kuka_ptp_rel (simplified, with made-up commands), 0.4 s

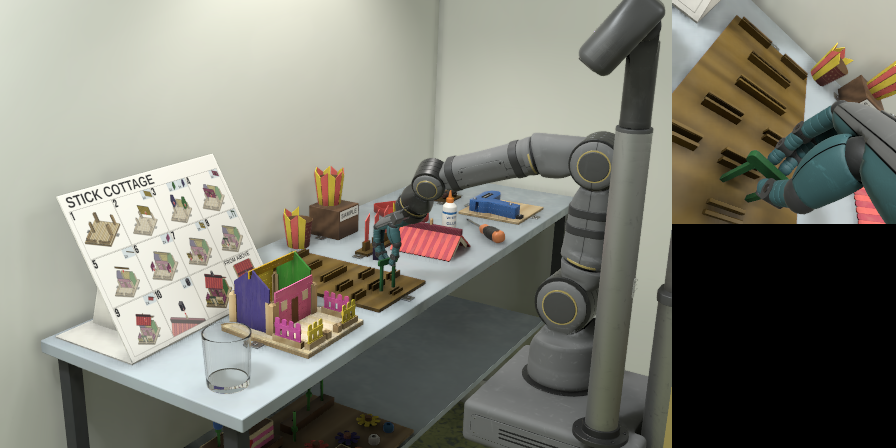R joints 1 -14 8 123 -22 38 38, 438 14 67, 0 -1 -100, 95 -31 0, 14, tips 13 25 104, 17 52 106, 3 52 105. Torso joints 331. Base. Camera -380 1413 653, 53 -79 -30, -83 -56 0

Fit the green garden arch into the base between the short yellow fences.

PTP_REL {A1 -0.01, A2 -0.11, A3 0.07, A4 0.10, A5 -0.02, A6 0.02, A7 0.09}
GRIP(0.9)
SET_thumb({thumb_x 0.2, thumb_y 4.7, thumb_z 0.1})
SET_index({index_x 0.0, index_y -7.0, index_z 0.2})
SET_middle({middle_x 0.0, middle_y -5.9, middle_z 0.1})
